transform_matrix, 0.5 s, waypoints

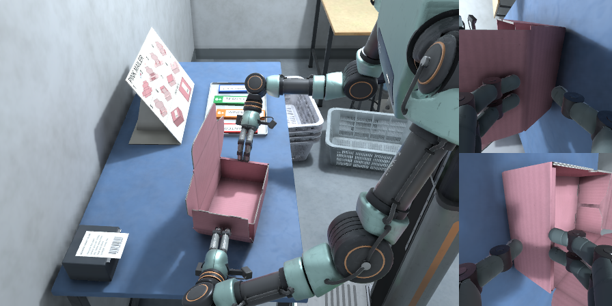R 437 -126 75, 6 73 -68, 4 68 73, 28, tips 0 -23 145, 12 22 146, -12 22 146. L 446 205 73, 2 -93 -38, -1 38 -93, 34, tips 0 26 145, 12 -25 146, -12 -25 147. Base. Camera 312 783 877, 14 -75 -65, -99 -17 -2
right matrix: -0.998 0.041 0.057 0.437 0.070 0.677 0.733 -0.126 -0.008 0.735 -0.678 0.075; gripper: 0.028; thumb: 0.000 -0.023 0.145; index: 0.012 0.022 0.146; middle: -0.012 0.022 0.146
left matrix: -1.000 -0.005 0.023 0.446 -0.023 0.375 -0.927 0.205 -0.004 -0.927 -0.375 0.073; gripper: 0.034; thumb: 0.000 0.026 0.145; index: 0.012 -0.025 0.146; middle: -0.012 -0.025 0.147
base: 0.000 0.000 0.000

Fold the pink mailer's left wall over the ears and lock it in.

right matrix: -0.997 0.051 0.055 0.435 0.075 0.695 0.715 -0.127 -0.001 0.717 -0.697 0.064; gripper: 0.012; thumb: 0.000 -0.022 0.145; index: 0.012 0.009 0.143; middle: -0.012 0.009 0.143
left matrix: -1.000 -0.005 0.022 0.449 -0.023 0.377 -0.926 0.192 -0.003 -0.926 -0.377 0.071; gripper: 0.033
base: 0.000 -0.001 0.000
